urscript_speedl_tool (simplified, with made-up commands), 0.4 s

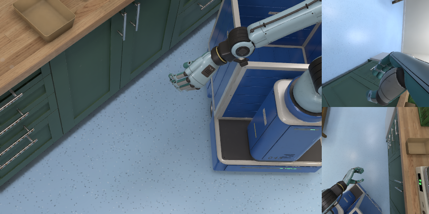R 226 1332 838, -50 72 49, -41 31 -86, 45, tips 18 23 148, 25 86 149, 5 86 149, -15 87 145, -33 90 130. Camera 2189, 10 88 47, 99 -11 0

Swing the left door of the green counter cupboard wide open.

speedl(in_tool([-0.028, -0.047, 0.192, 0.05, -0.50, 0.22]), a=5)
rq_move(161)
set_thumb([0.000, 0.000, 0.000])
set_index([0.000, 0.001, -0.001])
set_middle([0.000, 0.002, -0.001])
set_ring([0.000, 0.000, 0.000])
set_little([0.000, 0.000, 0.000])
